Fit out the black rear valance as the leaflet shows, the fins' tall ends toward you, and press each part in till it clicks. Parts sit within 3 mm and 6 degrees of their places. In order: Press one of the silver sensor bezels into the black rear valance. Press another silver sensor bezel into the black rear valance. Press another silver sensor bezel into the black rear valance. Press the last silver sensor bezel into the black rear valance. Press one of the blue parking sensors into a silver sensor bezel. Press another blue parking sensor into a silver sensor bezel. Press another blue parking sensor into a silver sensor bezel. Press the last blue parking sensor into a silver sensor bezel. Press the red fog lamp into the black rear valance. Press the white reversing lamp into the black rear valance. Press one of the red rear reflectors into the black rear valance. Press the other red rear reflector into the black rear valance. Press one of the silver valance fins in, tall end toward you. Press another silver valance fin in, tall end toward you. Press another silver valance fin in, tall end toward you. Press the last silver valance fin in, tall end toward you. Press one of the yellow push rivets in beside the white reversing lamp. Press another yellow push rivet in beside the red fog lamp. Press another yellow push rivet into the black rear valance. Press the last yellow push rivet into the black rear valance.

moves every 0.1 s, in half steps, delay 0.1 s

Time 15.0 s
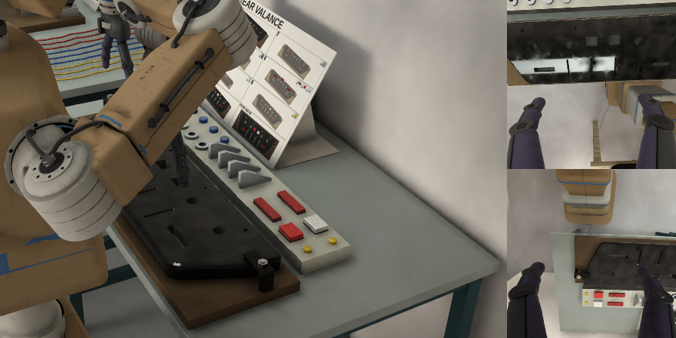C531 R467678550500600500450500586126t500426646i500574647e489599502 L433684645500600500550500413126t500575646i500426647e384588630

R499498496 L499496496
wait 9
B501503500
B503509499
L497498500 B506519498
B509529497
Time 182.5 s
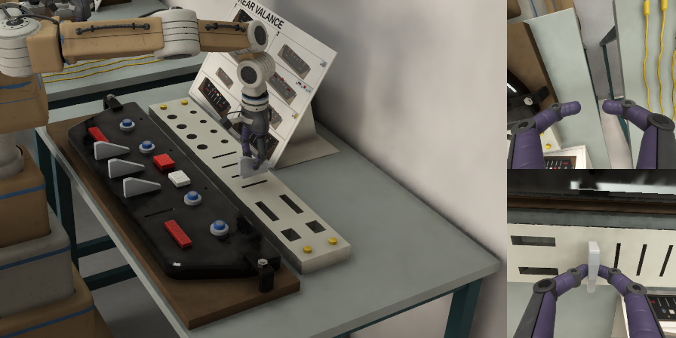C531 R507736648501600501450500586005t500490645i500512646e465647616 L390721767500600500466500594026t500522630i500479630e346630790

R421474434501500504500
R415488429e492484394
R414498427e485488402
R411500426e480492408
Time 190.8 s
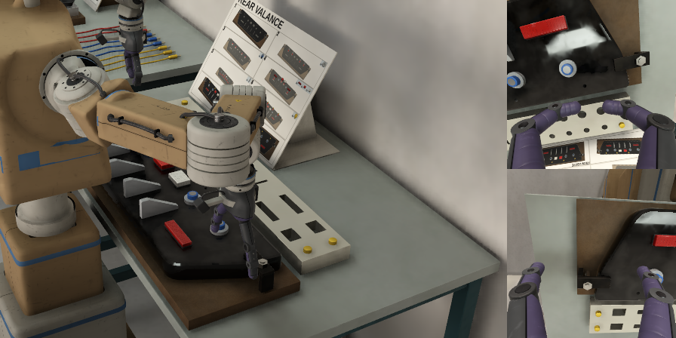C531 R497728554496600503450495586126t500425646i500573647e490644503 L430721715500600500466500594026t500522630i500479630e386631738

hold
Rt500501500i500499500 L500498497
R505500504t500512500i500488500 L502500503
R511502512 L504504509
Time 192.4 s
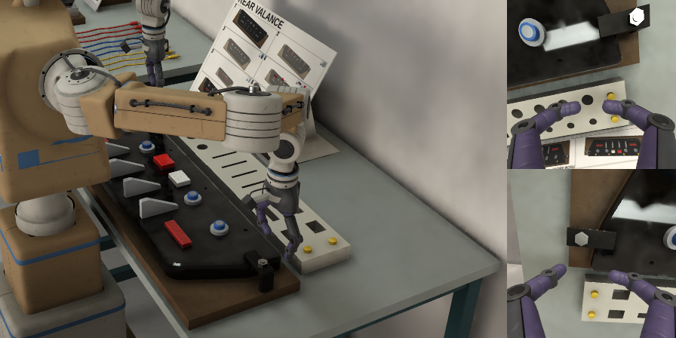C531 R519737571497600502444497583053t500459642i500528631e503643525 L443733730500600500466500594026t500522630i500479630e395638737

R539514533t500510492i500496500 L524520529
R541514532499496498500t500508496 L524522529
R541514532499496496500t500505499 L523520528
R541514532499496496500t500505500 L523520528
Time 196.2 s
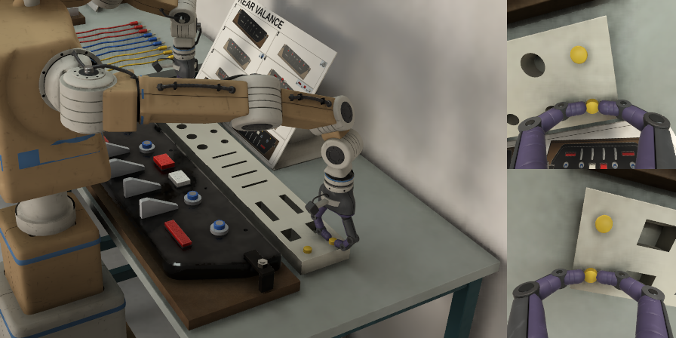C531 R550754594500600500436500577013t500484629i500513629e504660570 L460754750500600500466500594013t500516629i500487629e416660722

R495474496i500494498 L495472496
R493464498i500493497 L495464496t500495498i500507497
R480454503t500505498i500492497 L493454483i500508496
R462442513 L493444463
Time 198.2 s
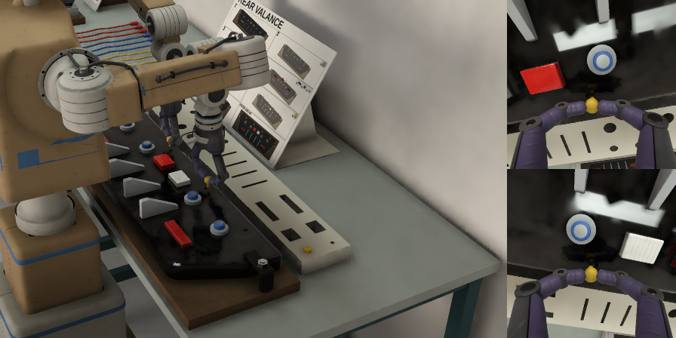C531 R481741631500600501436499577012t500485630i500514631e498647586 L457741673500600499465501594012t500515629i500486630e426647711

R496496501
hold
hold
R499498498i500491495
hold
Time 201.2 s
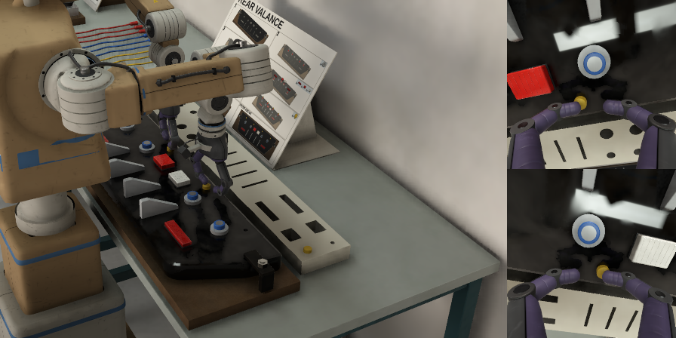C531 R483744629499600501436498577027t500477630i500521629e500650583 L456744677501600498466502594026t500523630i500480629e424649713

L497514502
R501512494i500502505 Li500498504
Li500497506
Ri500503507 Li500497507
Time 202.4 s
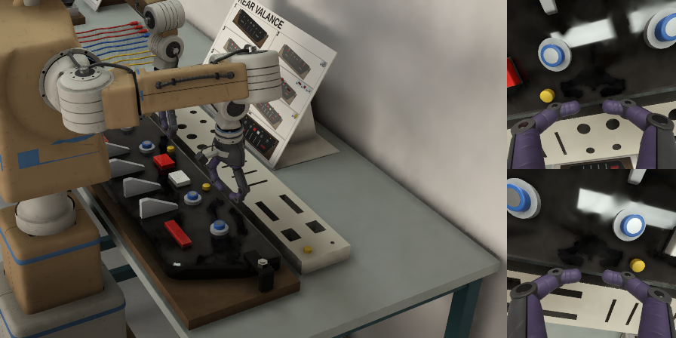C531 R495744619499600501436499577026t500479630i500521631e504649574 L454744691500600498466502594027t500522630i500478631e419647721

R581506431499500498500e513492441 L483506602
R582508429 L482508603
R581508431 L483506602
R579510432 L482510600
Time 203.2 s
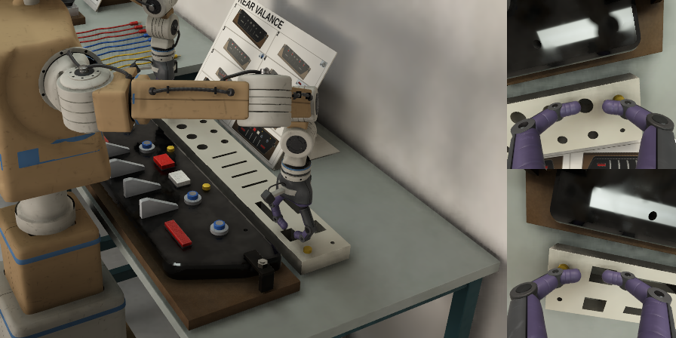C531 R529748591499600500436499577026t500479630i500521631e507649551 L447748733500600499466501594026t500522630i500479631e402648735

R536510468 L492510543
R517504485 L495506521
hold
hold
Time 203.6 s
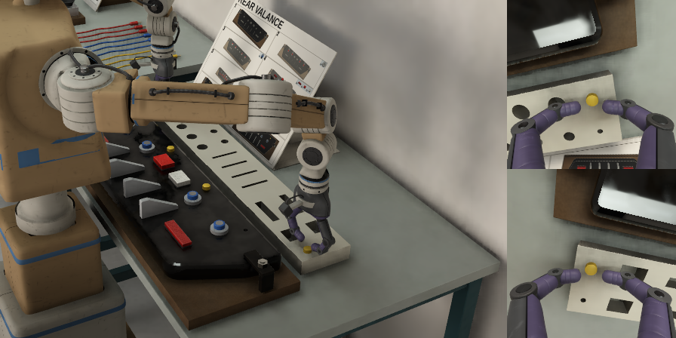C531 R536750586500600500436500577026t500479630i500521631e507651549 L446750742500600500466500594026t500522630i500479631e400650735

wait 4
L498496497
hold
hold
hold
R497510500 L497510500
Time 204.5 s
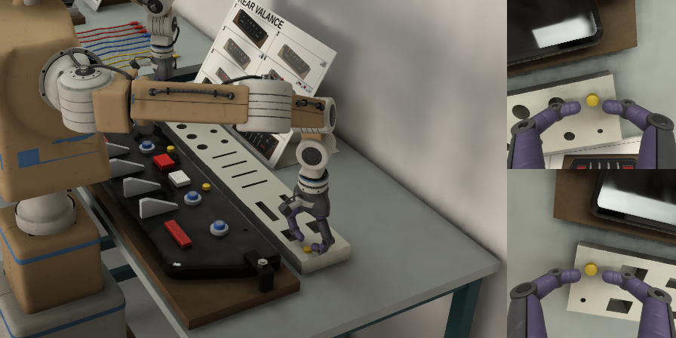C531 R536750586500600500436500577026t500479630i500521631e507651549 L446750741500600500466500594026t500522630i500479631e400650735

R497522500t500504500i500495500 L497522500t500496500i500505500
R498522497 L497522500
R499510498t500504500i500495500 L499512498t500496500i500505500
Rt500503500i500495500 Lt500497500i500505500
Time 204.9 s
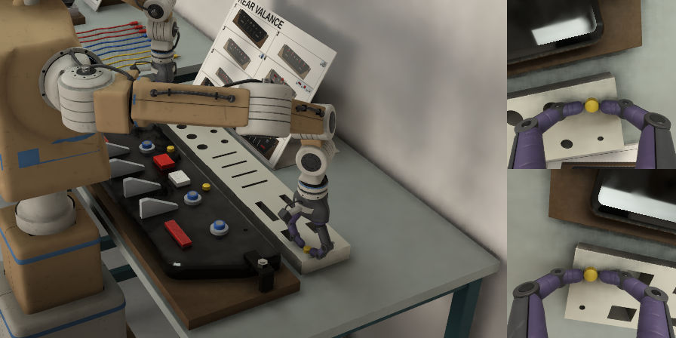C531 R536754586500600500436500577018t500482630i500517631e507653550 L446754742500600500466500594019t500518630i500483631e401652735

R496500498t500503500i500495500 Li500505500
Rt500499500i500498500 Lt500497500i500505500
Rt500500499i500498498 Lt500501499i500501499
Rt500502498i500495497 Lt500499498i500504497
R499498498t500504497i500493496 Lt500497498i500507496
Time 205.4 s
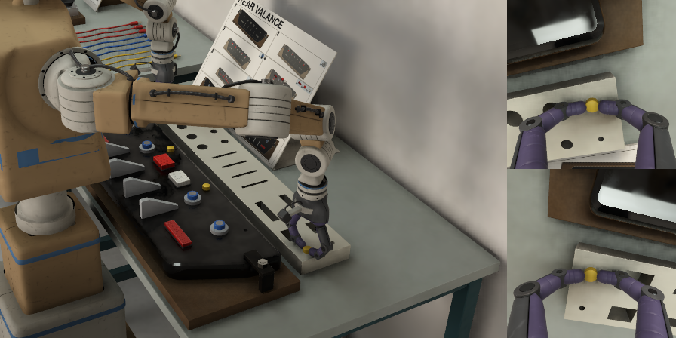C531 R536754586500600500436500577014t500483630i500514630e507653550 L446754742500600500466500594014t500516630i500486631e401653735

R499490498t500504498 L496490498i500506497
R497480500t500505498i500493497 L496480498t500495499i500507498
R496470498t500504499e502478503 L499468498
R493462500 L496462495
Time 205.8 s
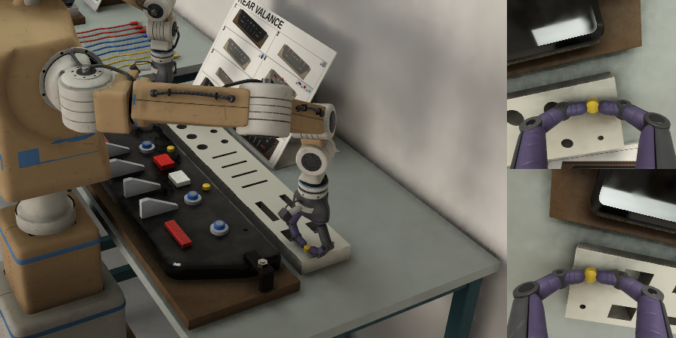C531 R536753586500600500436500577013t500484629i500513630e507652549 L446753742500600500466500594013t500516629i500487630e401652735

R475448503 L489448478t500495498i500508496
R450440510 L482442456
R420452517 L469454428497500500500
R397472522501500502500 L463472406
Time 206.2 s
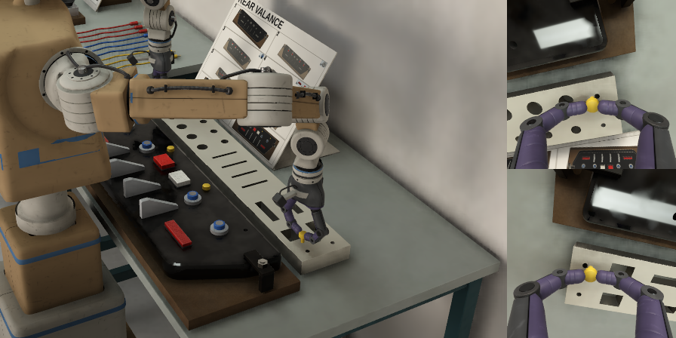C531 R531743587500600500436500577012t500484629i500513630e507645546 L445743737500600500466500594012t500516630i500487630e397646737

R391490524 L459490401e497492500
R397498522 L463498406
R420506517e503504518 L471504427
R444508512e503502518 L480508450
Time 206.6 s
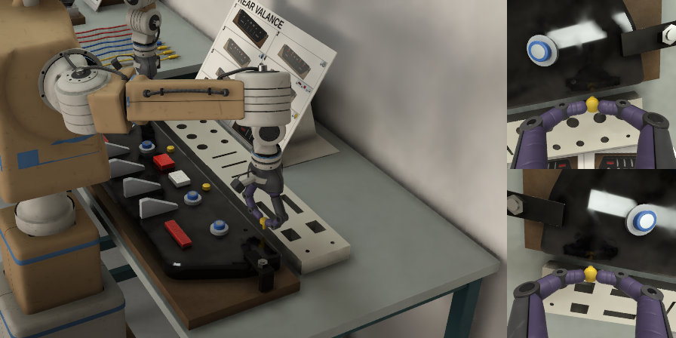C531 R510740592501600501436500577012t500484629i500513630e507644544 L437740718501600500466500594012t500516630i500487630e394644738

R469504505 L490506473
R488500501501500502500 L494500489
hold
R499498498501500502500
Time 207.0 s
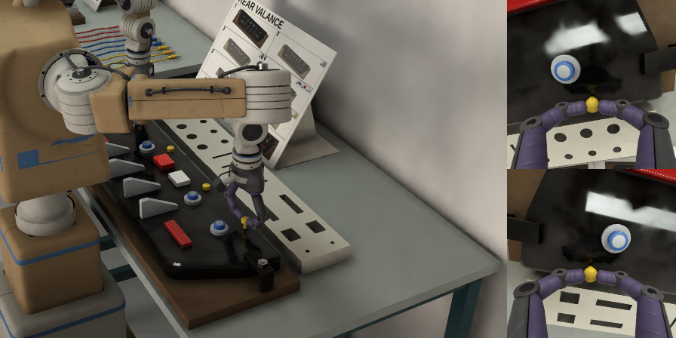C531 R503741593500600501436499577012t500484629i500513630e507645546 L435741712500600499466501594012t500516630i500487630e396645738

hold
hold
R499500498 L499500498
R498504497 L500504500
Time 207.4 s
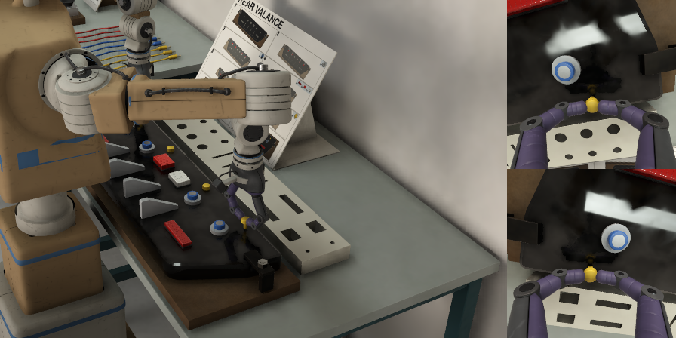C531 R503742593499600501436498577012t500484629i500513630e507645546 L435741712500600499466501594012t500516630i500487630e395645738

R498508497 L500506500
R499508498 L499508498
hold
R497500500
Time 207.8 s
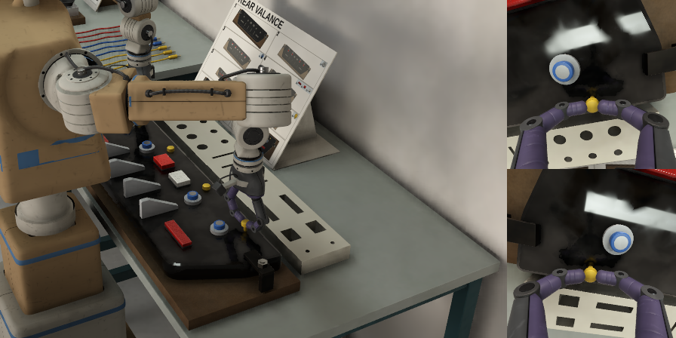C531 R503743593499600501436498577012t500484629i500513630e507646546 L435743712500600499466501594012t500516630i500487630e396646737

hold
hold
R499506498 L497506500
R499514498i500494498 L497514500t500496498i500506497
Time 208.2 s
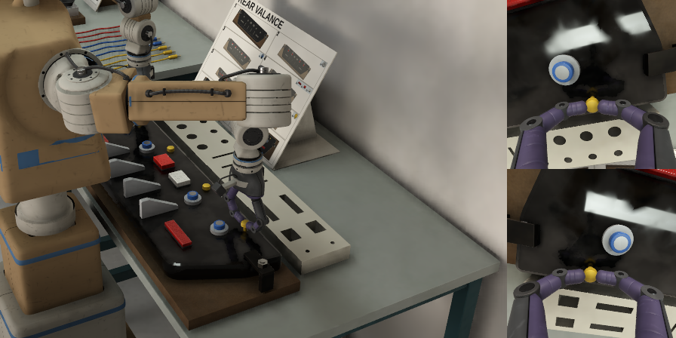C531 R503744593499600501436498577012t500484629i500513630e507646546 L435743712500600499466501594012t500516630i500487630e396646737

R499512498t500501499i500498499 L497514500t500499499i500502499
Rt500499500i500501500 Lt500501500i500499500
R497488500t500497500i500503500 L499488498t500503500i500497500
R496476501t500495500i500505499 L499474496t500505500i500495500
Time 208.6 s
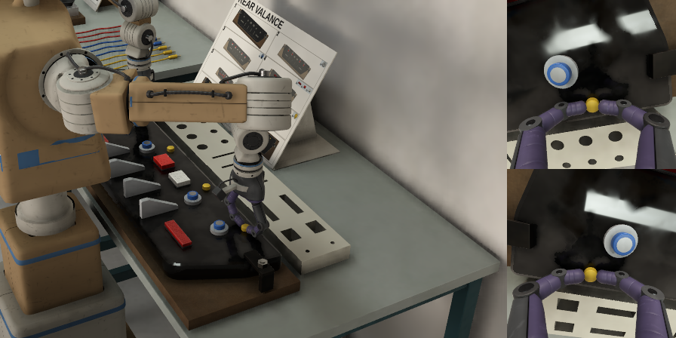C531 R503745593499600501436499577016t500482630i500515630e507647546 L435745712500600499466501594015t500517630i500485631e396647737

R487478512t500494500i500508500 L503478483t500507500i500492500
R481492521t500497500i500506500 L507492472t500503500i500494500
R485506516 L507506475
R494514505 L503514490i500499500
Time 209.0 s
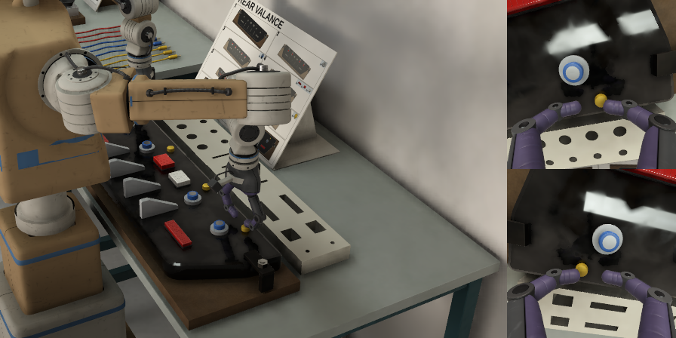C531 R500743596499600501436499577027t500478629i500521630e507646549 L436743708500600499466501594027t500523630i500479631e398646737

R497516500 L499516498
R497516500t500500502 L498516497
R496516501 L498516497t500501503
Rt500499505 Lt500501504
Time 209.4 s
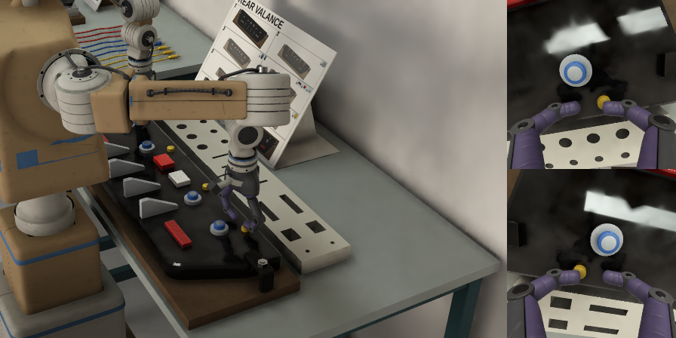C531 R501745596500600501436499577027t500478627i500522630e507648550 L436745708500600500465500594027t500522627i500478631e399648736

Lt500501505
Rt500499506 Lt500501506
R496508501t500499507 L499508496
R496492501 L499492496t500502507
R494472502t500490507i500507500 L499472496t500510507i500493500
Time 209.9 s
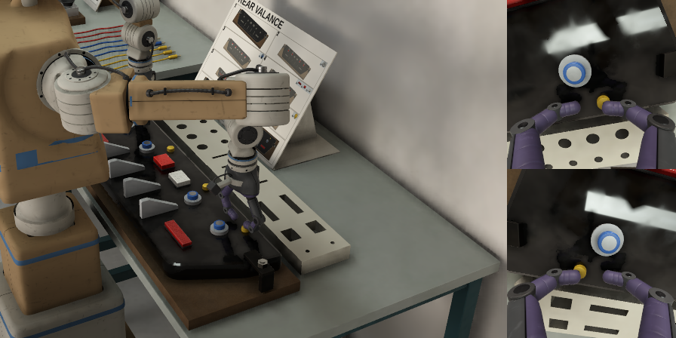C531 R501745596500600501436500577027t500479628i500522630e507648550 L436745708500600500465500594026t500521628i500478631e400648736

R496444501t500481510i500519512e498462487 L498442497t500520510i500481511
R496416498t500474513i500528516e494446485 L495416496t500526513i500475515
R491400494t500470510i500536513e488434484 L491400494t500530511i500467513e482432499
R484396492t500467505i500535505e482420486 L486396491t500532506i500465506e478418491
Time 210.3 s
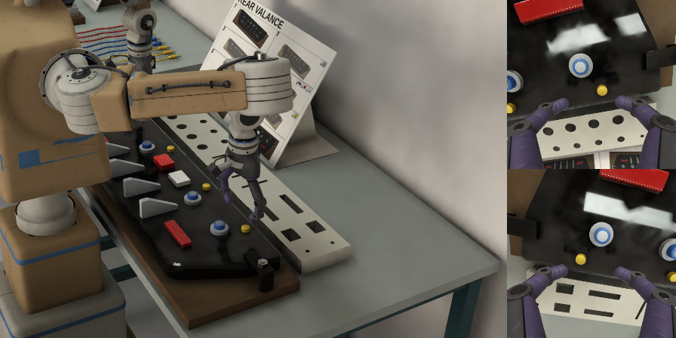C531 R500732596500600502436499577074t500455643i500545644e507641548 L436732708501600499466501594072t500546643i500457643e397641736

R469404481t500476501i500523501e480424480 L469404481t500523501e471424491
R453424473e481444474 L453424473t500513499i500487499e468438494
R451454471 L451454474e472454493
R459478475 L459476478e482472496
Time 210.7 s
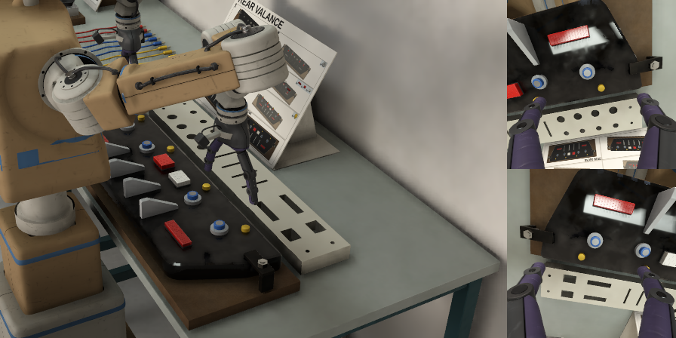C531 R493715592500600502436498577126t500426646i500574647e503626543 L429715704501600499466501594126t500574646i500427647e391626735

R478494487 L475492486e493490498
hold
R497498500
hold
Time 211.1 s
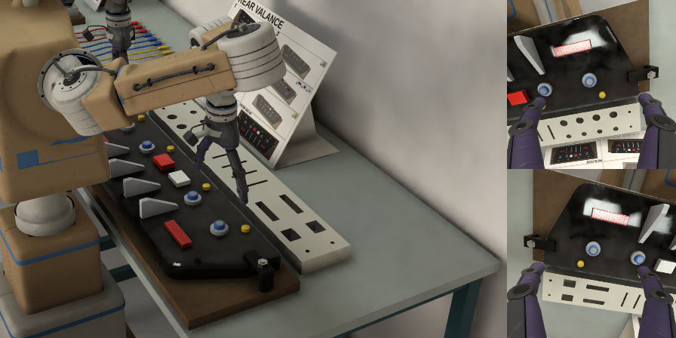C531 R490714590499600501436498577126t500426646i500574647e502625541 L425713702500600499466501594126t500575646i500426646e388622735

hold
hold
hold
hold
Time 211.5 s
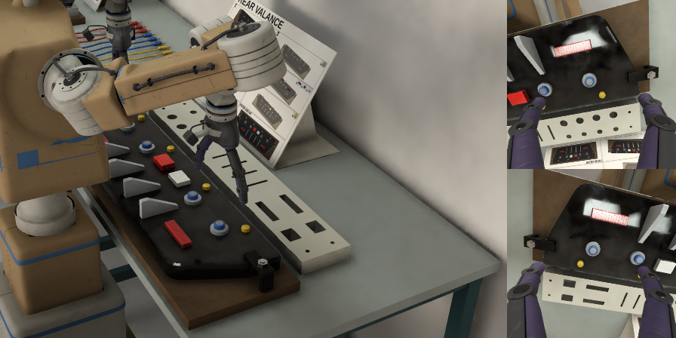C531 R489714590499600501436498577126t500426646i500574647e502625541 L425713702500600499466501594126t500575646i500426646e388622735

hold
hold
hold
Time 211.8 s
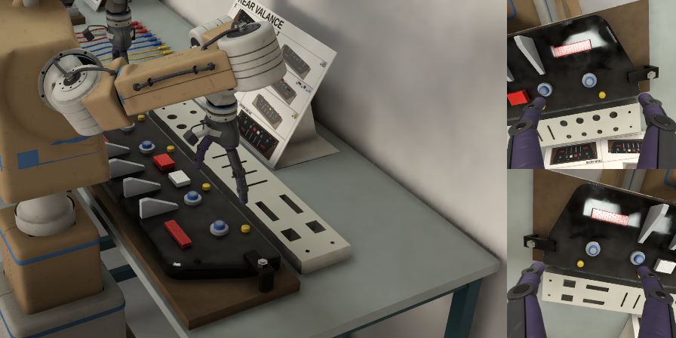C531 R490714590499600501436498577126t500426646i500574647e502625541 L425713702500600499466501594126t500575646i500426646e388622735

hold
L499498498
done
